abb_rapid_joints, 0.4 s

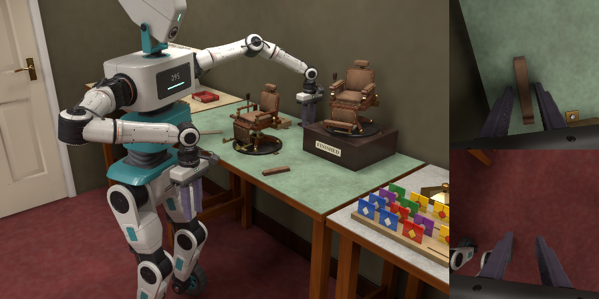R joints 94 65 -106 114 -93 79 -126, 407 -303 53, 0 0 -100, -8 -100 0, 40. L joints -67 120 15 51 139 -60 -57, 426 657 17, 0 0 -100, -43 -90 0, 38. Torso joints 393. Base. Camera 1087 -1219 753, -48 78 -40, 86 51 -4
T_ROB_R: MoveAbsJ [94.1,64.5,-105.5,113.8,-92.9,78.5,-126.4], vmax, fine, tool0;
T_ROB_R: g_MoveTo 40.0;
T_ROB_L: MoveAbsJ [-66.7,119.9,14.8,51.0,139.2,-60.2,-56.7], vmax, fine, tool0;
T_ROB_L: g_MoveTo 37.6;
Set_torso [392.7];
Set_base [0.0,0.0,0.0];

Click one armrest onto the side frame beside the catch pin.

T_ROB_R: MoveAbsJ [94.1,64.5,-105.5,113.7,-92.9,78.5,-126.4], vmax, fine, tool0;
T_ROB_L: MoveAbsJ [-67.0,121.0,12.3,50.5,142.6,-59.3,-58.1], vmax, fine, tool0;
T_ROB_L: g_MoveTo 0.0;
